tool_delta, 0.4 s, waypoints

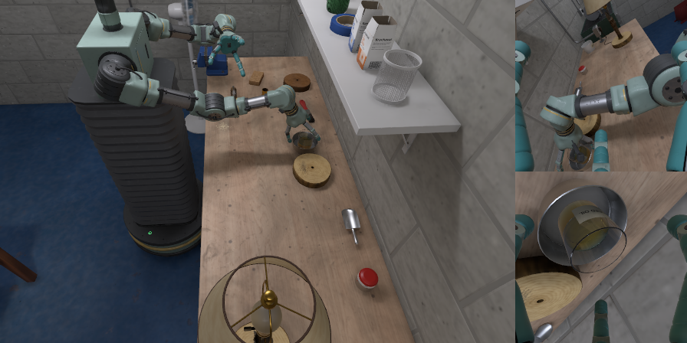R 241 913 1019, 50 86 10, 84 -51 18, 141, tips 0 -79 146, 67 39 146, -68 39 146. L -82 610 1087, 17 13 -98, -98 3 -17, 142, tips 0 82 147, 71 -41 147, -71 -41 147. Camera 1005, 2 76 65, 100 -3 0

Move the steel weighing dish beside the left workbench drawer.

R499510409499501501499t500499500i500500500m500500500 L500500501500500500500
